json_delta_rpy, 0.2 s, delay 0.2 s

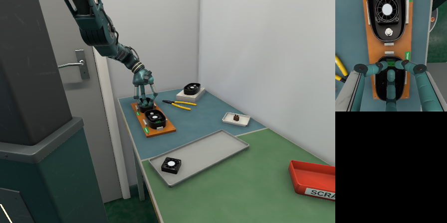R 465 -29 846, -16 -11 -98, -4 99 -10, 15, tips 0 -18 151, 17 10 152, -9 5 148. Base. Camera -333 -347 1210, 87 23 -43, 24 -97 -4

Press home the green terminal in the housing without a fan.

{"arm": {"position": {"x": -3.6, "y": -2.3, "z": 4.6}, "rotation": {"roll": 2.5, "pitch": -3.5, "yaw": -0.6}, "grip": 0.15, "thumb": {"thumb_x": 0.0, "thumb_y": -0.9, "thumb_z": 1.0}, "middle": {"middle_x": -3.1, "middle_y": 1.1, "middle_z": 2.1}}}
